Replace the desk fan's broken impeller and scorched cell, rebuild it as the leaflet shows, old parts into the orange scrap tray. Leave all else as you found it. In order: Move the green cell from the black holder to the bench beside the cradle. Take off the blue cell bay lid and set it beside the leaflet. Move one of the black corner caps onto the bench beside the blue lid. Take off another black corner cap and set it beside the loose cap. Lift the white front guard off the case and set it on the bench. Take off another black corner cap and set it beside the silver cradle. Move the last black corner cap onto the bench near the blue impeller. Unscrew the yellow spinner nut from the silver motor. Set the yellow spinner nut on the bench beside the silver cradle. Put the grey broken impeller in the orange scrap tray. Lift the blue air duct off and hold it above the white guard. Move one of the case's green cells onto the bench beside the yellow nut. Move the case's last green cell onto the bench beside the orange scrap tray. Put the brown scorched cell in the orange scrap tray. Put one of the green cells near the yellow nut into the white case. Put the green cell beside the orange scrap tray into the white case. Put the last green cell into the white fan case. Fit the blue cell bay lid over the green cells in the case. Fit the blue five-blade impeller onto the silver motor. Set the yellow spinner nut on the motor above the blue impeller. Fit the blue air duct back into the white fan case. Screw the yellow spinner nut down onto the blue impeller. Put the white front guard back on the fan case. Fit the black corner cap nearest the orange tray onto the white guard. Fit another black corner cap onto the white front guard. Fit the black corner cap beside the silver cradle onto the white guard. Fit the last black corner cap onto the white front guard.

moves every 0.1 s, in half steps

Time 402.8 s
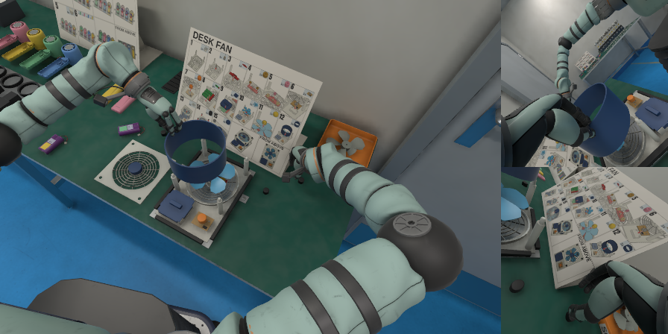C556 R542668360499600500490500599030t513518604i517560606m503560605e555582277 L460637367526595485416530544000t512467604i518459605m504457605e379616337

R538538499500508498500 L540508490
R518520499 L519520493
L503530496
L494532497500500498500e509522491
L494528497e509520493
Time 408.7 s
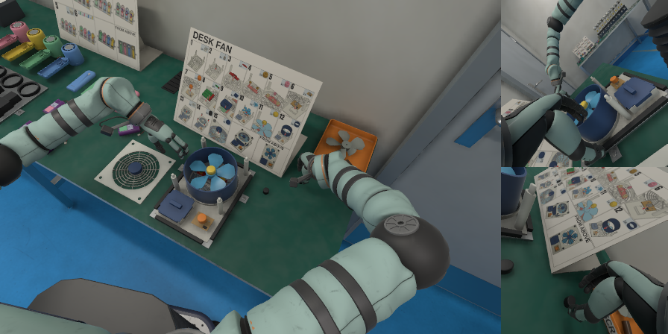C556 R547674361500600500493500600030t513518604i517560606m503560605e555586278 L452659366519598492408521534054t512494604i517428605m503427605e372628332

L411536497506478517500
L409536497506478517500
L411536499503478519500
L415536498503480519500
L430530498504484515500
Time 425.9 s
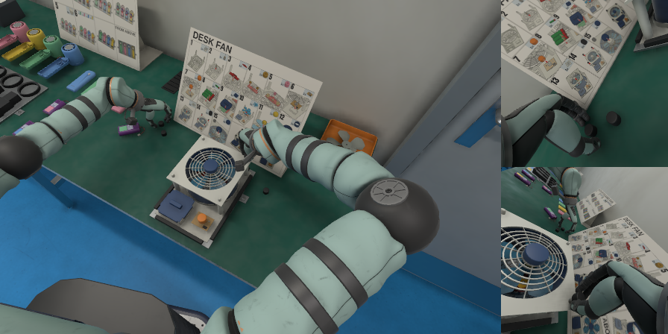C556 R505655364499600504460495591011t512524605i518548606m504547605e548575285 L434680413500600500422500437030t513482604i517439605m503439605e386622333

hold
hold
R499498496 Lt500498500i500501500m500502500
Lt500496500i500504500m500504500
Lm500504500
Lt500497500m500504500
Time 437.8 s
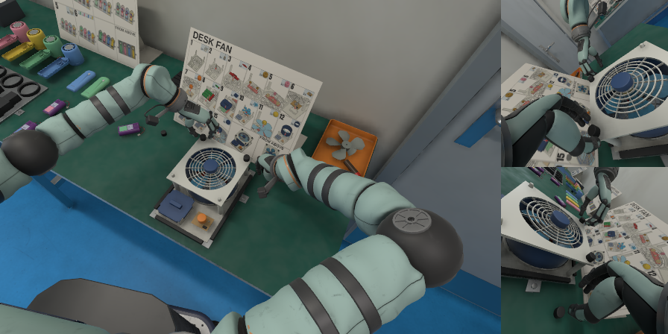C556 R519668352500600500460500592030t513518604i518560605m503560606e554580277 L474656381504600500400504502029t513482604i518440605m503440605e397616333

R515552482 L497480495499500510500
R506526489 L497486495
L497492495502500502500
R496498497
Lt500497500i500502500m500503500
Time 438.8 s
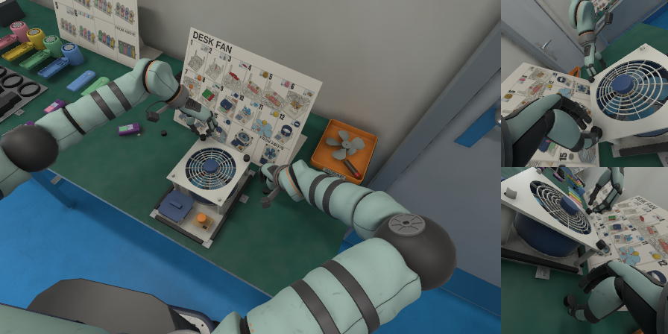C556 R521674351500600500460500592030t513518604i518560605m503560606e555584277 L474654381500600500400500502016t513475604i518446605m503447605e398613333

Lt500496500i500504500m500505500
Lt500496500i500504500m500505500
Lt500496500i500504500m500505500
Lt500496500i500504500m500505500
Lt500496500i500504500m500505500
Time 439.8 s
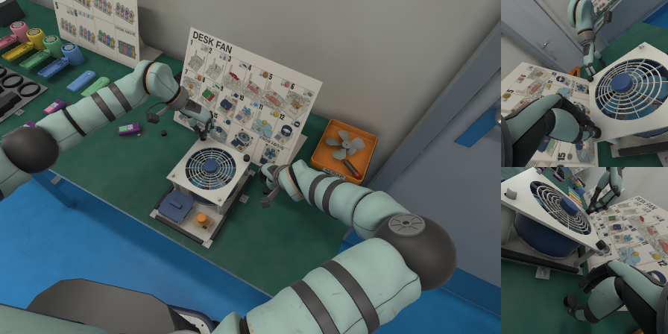C556 R521673351500600500460500592030t513518604i518560605m503560606e555584277 L474655381500600500400500502000t513466605i518456606m503459605e399614333

L496514497i500505498m500504499
L498514500i500505498
L498514500
hold
hold
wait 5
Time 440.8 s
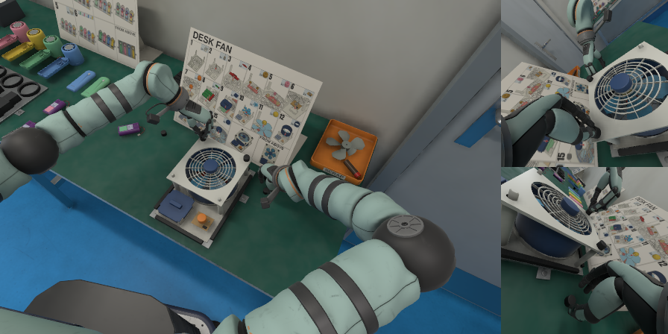C556 R520673350500600500460500592030t513518604i518560605m503560606e555584278 L474655381500600501400500502000t513466604i518456605m503461605e399614333

R499498504
hold
hold
hold
R500512502 L496492499
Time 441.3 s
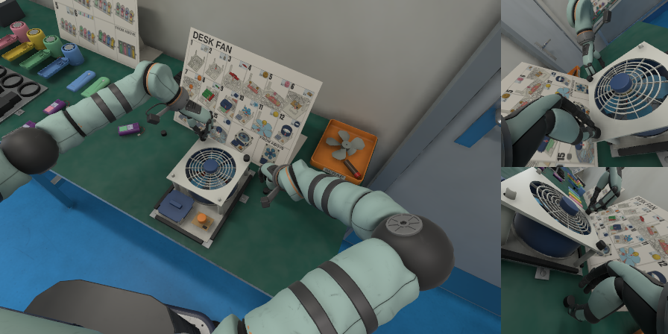C556 R521673351500600500460499592030t513518604i518560605m503560606e554584278 L474655381500600501400500502000t513466604i518456605m503461605e399614333

R499526504 L496472499498498500500t501493498
R498526502 L487464504498496500500t500500499i500499500m500496500
R497520495500500498500 L473472508500494500500t500510501i500490501m499486502
R495510495 L458496514500490500500t500517501i501484501m500484501
L448520523500486498500t500516501i500485500m501483500
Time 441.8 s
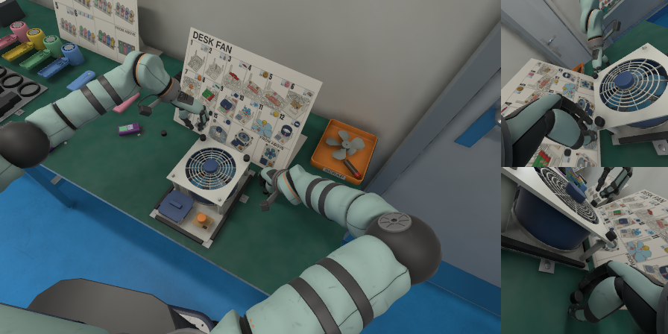C556 R521680352500600500460500592030t513518604i518560605m503560606e554588280 L468651385500600500400500495016t513475605i519445606m502448606e394613335

R496498497 L437538531500484498500m501489499
L430546538500482500500
L428550540500480500500
L426550538500480500500
L426550538500480500500
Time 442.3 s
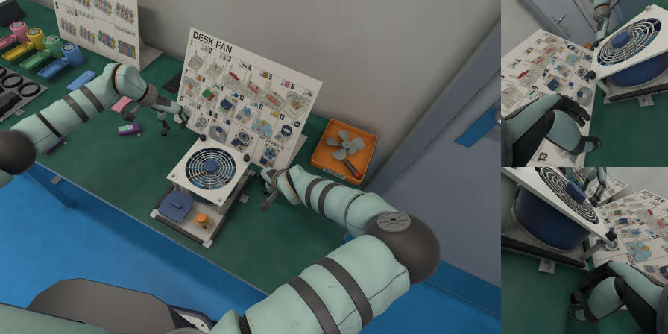C556 R521680352500600500460500592030t513518604i518560605m503560606e554588280 L449665396500600499403500478030t513482605i518439605m503439605e383620335

L430548536502482500500
L441538528502484500500
L457526520500488500500
L477514509
L492502501
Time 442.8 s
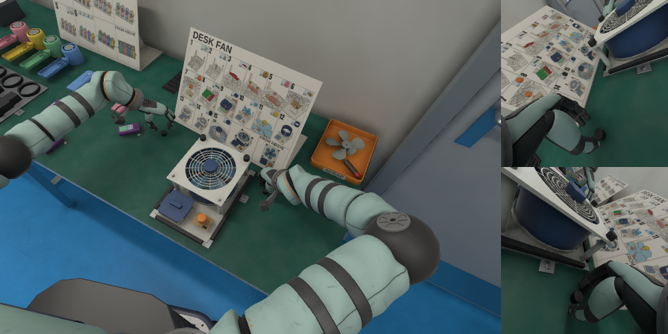C556 R521680352500600500460500592030t513518604i518560605m503560606e554588280 L438674402501600499405500468030t513482605i518439605m503439605e379623334

hold
Rt500503500i500497500m500496499
Rt500505500i500495500m500494499 L499496496
Ri500495500m500494500
Rt500504500i500495500m500495500
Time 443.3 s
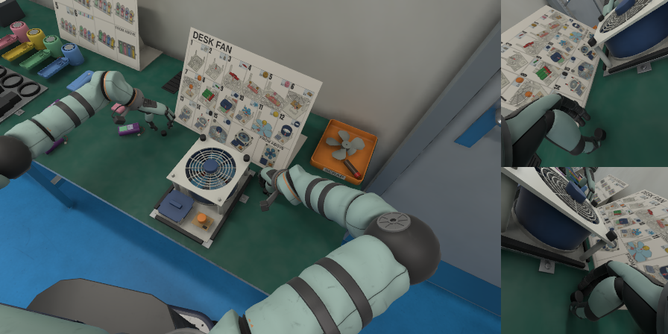C556 R521680352500600500460500592022t513522604i518556605m503555605e554588280 L438674403500600500405500468030t513482605i518439605m503439605e379623334

Rt500504500i500495500m500495500
Ri500495500m500495500
Rt500504500i500495500m500495500
Rt500499500i500499500m500495500
Rm500495500
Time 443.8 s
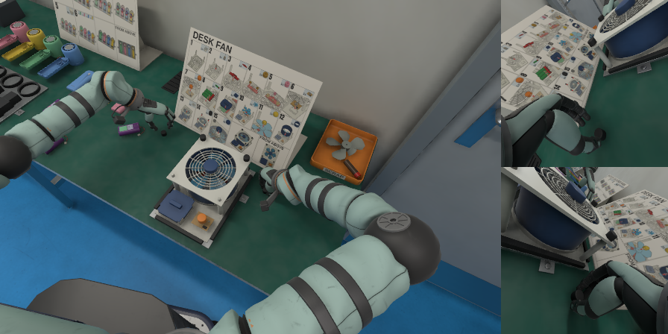C556 R521680352500600500460500592013t513524605i518552606m503547605e554588280 L438674403500600500405500468030t513482605i518439605m503439605e379623334

Rm500495500
Rt500502500i500498500m500499500
Rt500507499i500495499m500500499
Rt500508499
Rm501499499
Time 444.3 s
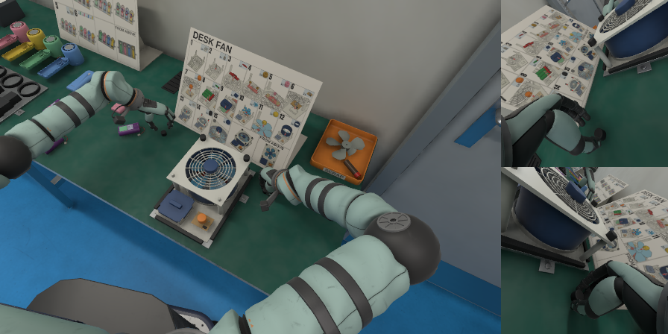C556 R521680352500600500460500592011t512525605i518550606m503546605e554588280 L438674403500600500405500468030t513482605i518439605m503439605e379623334

Ri499495498m501497499
hold
Rt501507498i499494498m500497499
Rt502509497i500494498
Rt502510497i500493498
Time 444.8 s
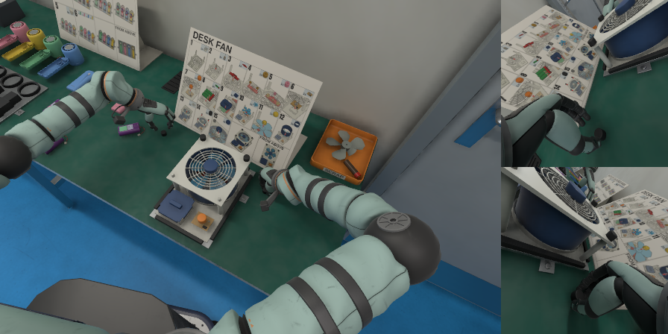C556 R521680352500600500460500592009t513526604i518550605m504545605e554588280 L438674403500600500405500468030t513482605i518439605m503439605e379623334

hold
hold
Ri499492497
hold
R497496495t501510497 L497496495
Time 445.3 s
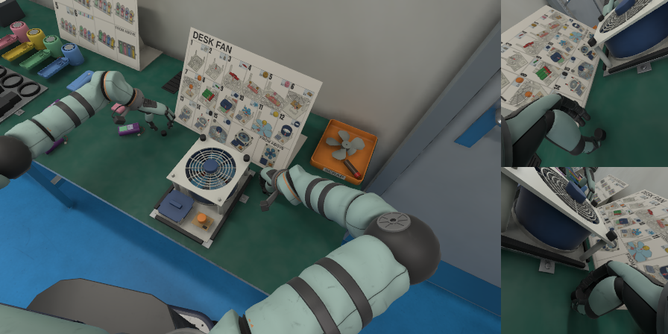C556 R521680352500600500460500592009t513526604i518550605m504545605e554588280 L438674403500600500405500468030t513482605i518439605m503439605e379623334

L497496493
R495496495m500498499
Ri500491497
Rt502511497
R498494498 L498498498
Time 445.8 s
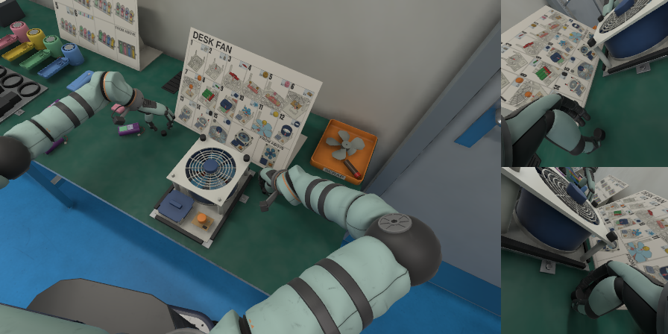C556 R521680351500600500460500592009t512526604i519550605m503545605e554588279 L438674402500600500405500468030t513482605i518439605m503439605e378624334

R496476497i499491497 L498508498
R493458495e496468499 L497520495502498500500
R482448487 L497526493
R467442479 L497522493500500500500
R452434469502500500500t502511497i499490497m500498499 L499512496
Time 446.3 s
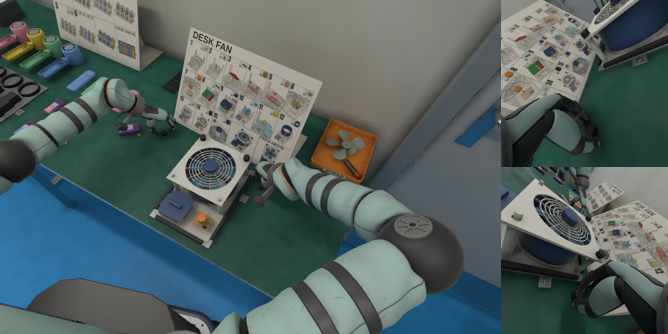C556 R516668348500600501460500592008t513527604i518550606m503545605e555581276 L437680402500600500406500467030t513482605i518439605m503439605e380625333

R439426463504500503500t502512497
R428432455
R420446452502500502500 L497496495
R418468450
R420486452502498502500
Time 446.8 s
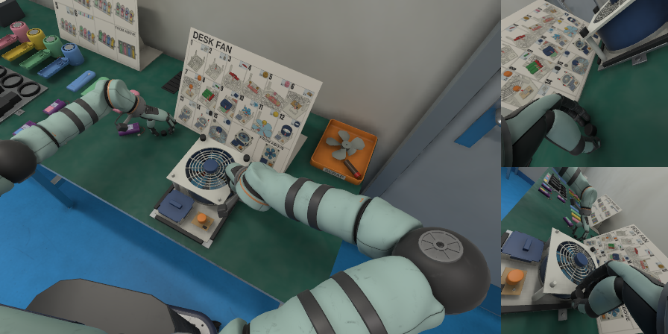C556 R496654337499600503460496592008t513527604i518551606m503544605e557577271 L437680402500600500406500467030t513482605i518439605m503439605e381625333

R441496463
R465500477502500500500
R483500490
R493498495
hold
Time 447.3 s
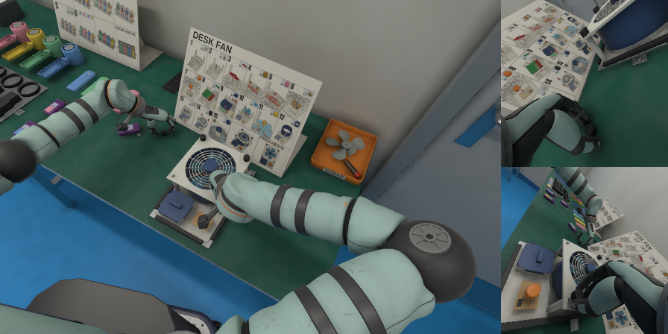C556 R489655333499600505460495592008t513527604i518551606m503544605e556579274 L438680402500600500406500467030t513482605i518439605m503439605e381625333

Lt500496500i500502500m500503500
Ri499489496 Lt500493500i500505500m500505500
Lm500505500
Lt500494500i500505500m500505500
Lt500495500i500505500m500505500
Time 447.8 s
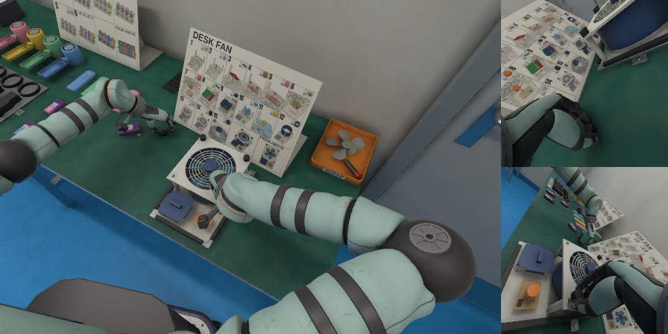C556 R489655333498600505460495592008t512527604i519550606m503544605e556579274 L437680402500600500406500467017t513474605i518445605m503445605e381625333

Lt500495500i500505500m500505500
Lt500495500i500505500m500505500
Lt500500499i499500500m500505500
Lt500495498i499503499m500501499
Lt501490497i499505498m500501499
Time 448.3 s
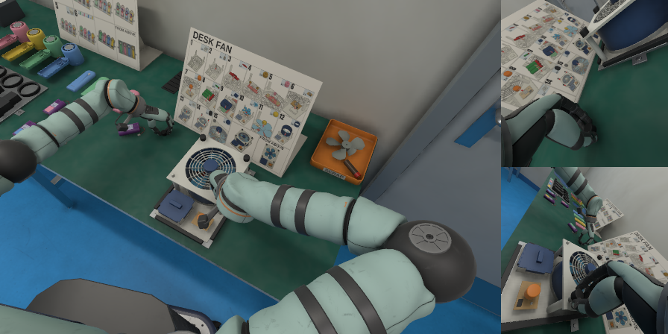C556 R489655333498600505460495592008t512527604i519550606m503544605e556579274 L437680402500600500406500467013t513473605i518447606m503450606e381625333

Rt503512496i498489496m500499500 Lt501487496i500507498m500502498
Lt500490497i500506498
hold
hold
hold
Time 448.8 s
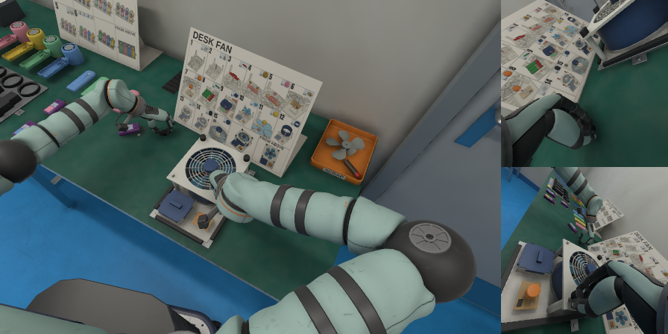C556 R489655333498600505460495592008t513527604i517551606m503544605e556579274 L437680402500600500406500467010t513471604i518448605m503449605e381625333

Lt501491497i499507498
hold
Lt501490497
hold
Lm501504499
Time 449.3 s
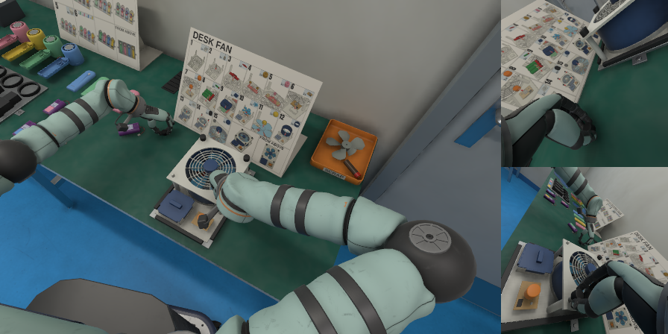C556 R489655333498600505460495592008t513527604i517551606m503544605e556579274 L437680402500600500406500467010t513471604i517448605m503449605e381625333

hold
R498498498 L499492496t501489497i500508498
R498504498 L499478496m500504498
R496510497 L499464494
R496512497 L503460482500502500500
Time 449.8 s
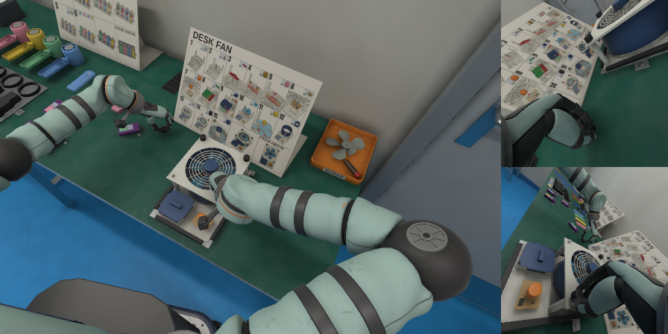C556 R489656333498600504460495592008t513527604i517551606m503544605e556580274 L438676402500600500406500467010t513471605i518448605m503449605e379624333

R496510497 L509462467500506500500t501488496i499508497e474512498
L518464444500510498500
R498500498 L525464425501514496500
L527462413499518496500
L529462409498518498500
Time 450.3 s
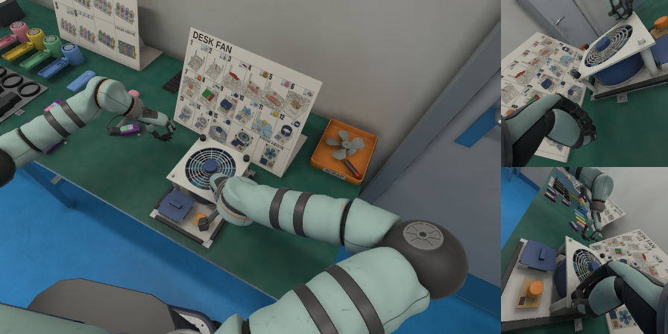C556 R489658333498600505460495592008t513527604i517551606m503544605e556582275 L444666384502600501402502479010t513471605i518448605m503449605e368629331

L531462410498518498500
L531460410498518498500
L531462410498516498500
L531464411499516496500
L528468415499518496500
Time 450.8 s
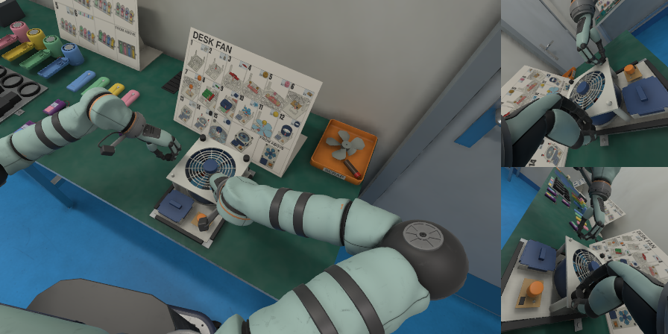C556 R489658333498600505460495592008t513527604i517551606m503544605e556582275 L453656360504600501400504494010t513471605i518448605m503449605e363631330

Rt501511497 L527476423498516498500
L520486442498512500500
L511496465498508500500
L505498482
hold
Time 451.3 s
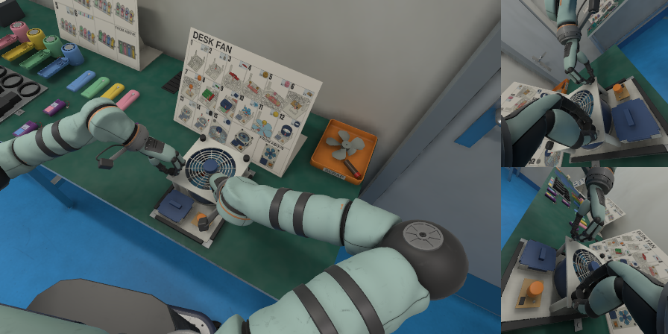C556 R489658333498600505460495592008t512527604i517550606m503544605e556582275 L457654349504600500400504501010t513471605i518448605m503449605e365632330

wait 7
L498498500
hold
Rt503512496
hold
hold
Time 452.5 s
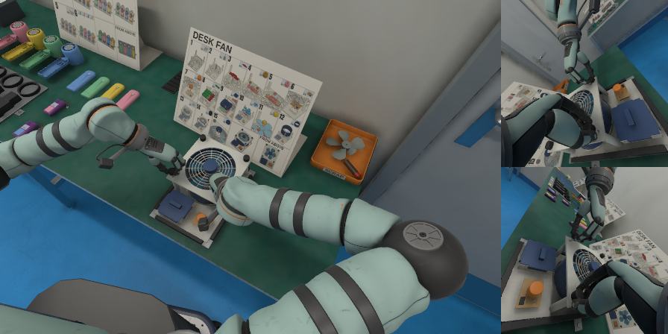C556 R489658333498600505460495592008t512527604i517551606m503544605e556582275 L457655349504600500400504502010t513471605i518448605m503449605e365632330

Rt501506499i500494498m501500500 L498504498
Rt499500500i500499500m500500501 L496512497500500498500
Rt500499500i500501500m500501500 L496512497
Rt500498500i500502500m500502500 L496510497
Rt500498500i500502500m500503500
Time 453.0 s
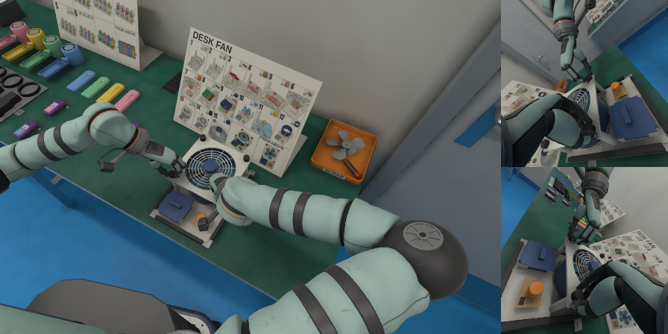C556 R489658333498600505460495592012t512525604i518552606m503546605e556582275 L456658349505600500400505501010t513471605i518448605m503449605e364634329

Rt500497500i500503500m500503500
Rt501492500i500507499m500514499
Ri500507499
Rt501496500m500510500
R498496498i500502500
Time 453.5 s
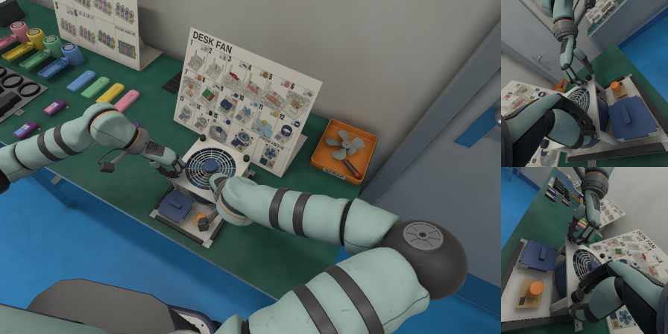C556 R489658333498600505460495592030t512518605i518560605m503560605e556582275 L456658349505600500400505502010t513471605i518448605m503449605e364634329

R498488498t500501500
R498480498
R496478497494500499500
R494480497490500497500
R494488497e490484511 Lt500488496
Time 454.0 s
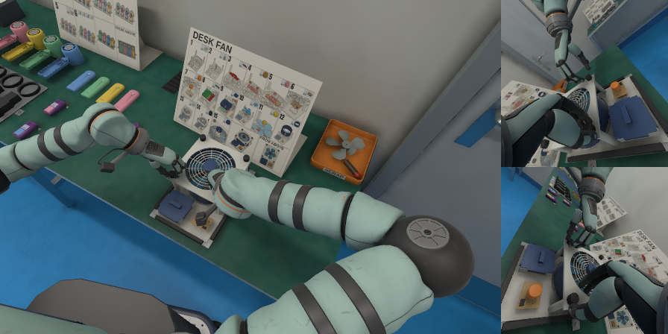C556 R488654332499600501460499592029t513518605i518560605m503560605e555578275 L456658349505600500400505501010t513471605i518448605m503449605e364634329

Re493488507
hold
Rt500503500i500497500m500497500
Rt500505500i500495500m500495500
R498496498t500505500i500495500m500495500
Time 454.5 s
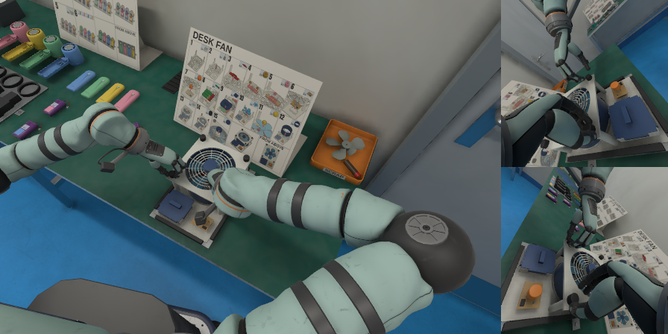C556 R488654332500600500460500592023t513522605i518557605m503557605e554577275 L456658349505600500400505501010t512471604i518448605m503449605e364634329

Rt500505500i500495500m500495500
Rt500504500i500495500m500495500
Rt500504500i500495500m500495500
Rt500504500i500495500m500495500
Rt500505500i500495500m500495500
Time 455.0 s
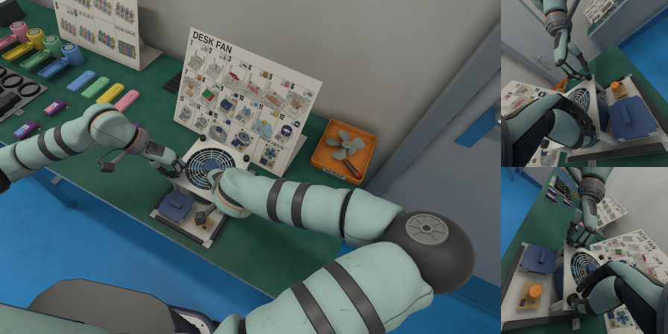C556 R488654332500600500460500592010t513528605i518550605m503550605e554577275 L456658349505600500400505501010t512471604i518448605m503449605e364634329

Rt500505500i500495500m500495500
Rt500505500i500494500m500494500
Rt500505500i500494500m500494500
Rt500505500
R498498498t500502499i500497499m500499499
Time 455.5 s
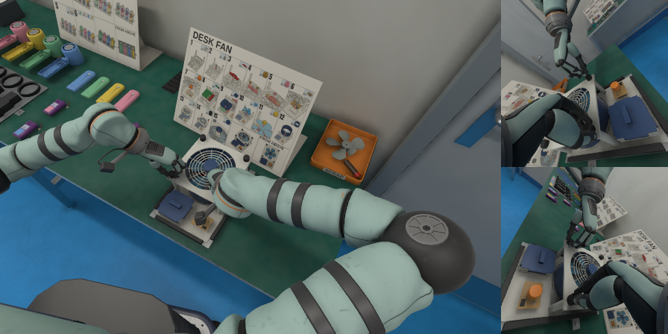C556 R488654332500600500460500592000t513534605i518543606m503542606e554577275 L456658349505600500400505502010t512471604i518448605m503449605e364634329

R498506498t500507498i499494498m500497499
R498512498t501511496i499492497m500496498
R498512498t500505499i500496499m500498500
R500514498t501507498i500495498m501498499
hold
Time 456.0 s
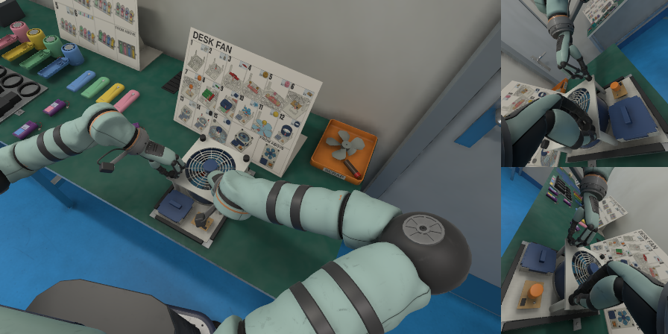C556 R488655332500600501460499592000t512534605i518541605m504540604e554578276 L456658349505600500400505502010t512471604i518448605m503449605e364634329

Rt501508497i499495498
hold
hold
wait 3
Lt502489496
hold
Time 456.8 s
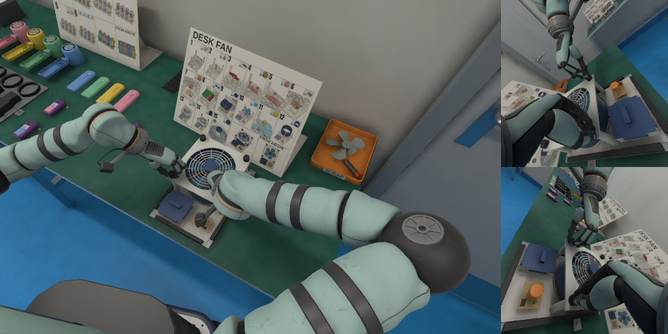C556 R488655332500600501460499592000t512534605i517541605m504540604e554578276 L456658349505600500400505502010t512471604i518448605m503449605e364634329

L502498500
hold
hold
hold
R501492496 Lt501494499i500504499m500502500
R503472496498502500500m500499500 Lt499500500i500501500m500501500
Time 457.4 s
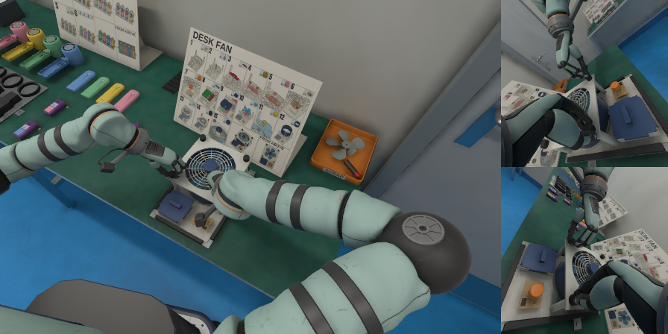C556 R488655332500600500460500592000t512534604i517541605m504540604e554578276 L456658349505600500400505502010t512471604i518448605m503449605e365634329

R512464500500506500500t501498500i501504501m499508502 Lt500501500i500499500m500499500
R526474500500512500500t501481501i501522502m499521502 Lt500501500i500498500m500498500
R550490501500524500500t501470500i501529501m500531501 Lt500501500i500497500m500497500
R572504502500536500500t500472500i500528499m500528499 Lt500502500i500497500m500496500
R586508504500542498500i499518498 Lt500508500i500493500m500492500
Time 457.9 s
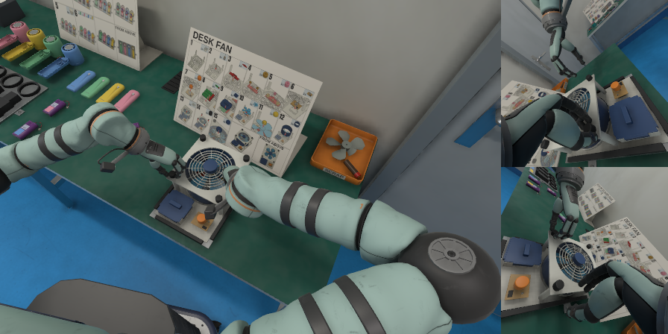C556 R499651333499600500477500597044t513511605i518567607m503568606e558575267 L456658349505600500400505502016t512474605i518445605m503446605e365634329

R592510505500542498500 L498496500i500495500m500494500
R594508505500544500500 L498488500
R592508505500544500500 L498480498
R590508505500544498500 L500478498501500506500
R588508505500542498500 L500482500501500510500t500494500i500503500m501503500
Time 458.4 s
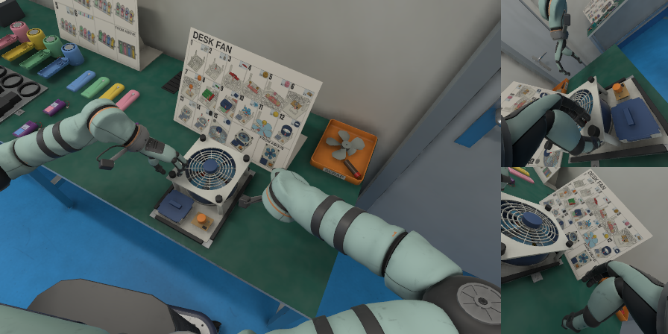C556 R525654334499600500519500598060t512503605i518576605m503576605e561577257 L457655349503600500400503502029t512481605i518440605m503440605e365632330

R572506504500536498500 L500488500t500493500i500505500m501505500
R552504503500526498500e500494500 L498494498500500502500i500505500
R526500502500514498500e499496504 Lt500494500i500505500m500505500
Lt500495500i500505500m500505500
L498498498t500495500i500505500m500505500
